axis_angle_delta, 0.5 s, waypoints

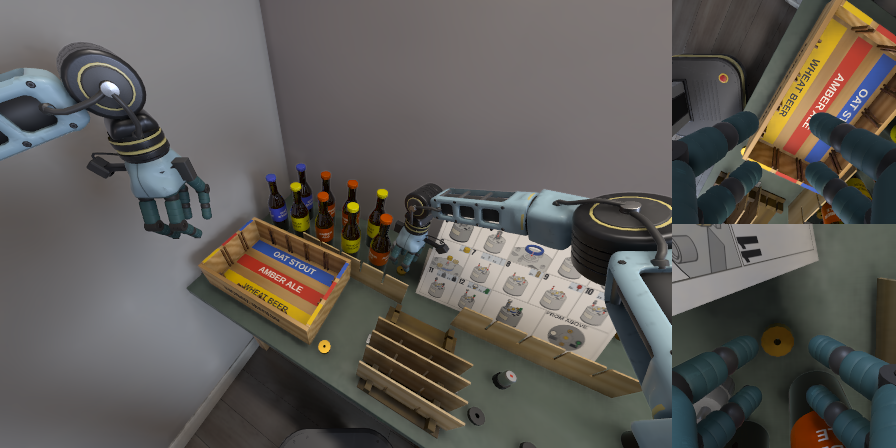R 555 -203 796, -1 0 -100, -75 66 1, 30, tips 19 -23 131, 19 23 131, -19 23 131, -19 -23 131. L 435 258 1070, 0 -1 -100, 100 0 0, 30, tips 18 23 131, 19 -23 131, -19 -23 131, -19 23 131. Base. Head 0 45. Camera 135 1 1367, 70 0 -71, 0 -100 0

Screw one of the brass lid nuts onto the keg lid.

right position: -0.2 -0.4 -5.9; rotation: 0.17 -0.98 0.06 0.4; gripper: 3.0; thumb: 0.0 0.0 -0.1; index: 0.0 0.1 -0.1; middle: 0.0 0.1 -0.1; ring: 0.0 0.0 0.0
left position: 0.3 0.6 0.2; rotation: 0.99 -0.13 -0.01 0.5; gripper: 3.1; thumb: 0.0 0.0 0.0; index: 0.0 0.0 0.0; middle: 0.0 0.0 0.0; ring: 0.0 0.1 0.0
base: 0.0 0.0 0.0
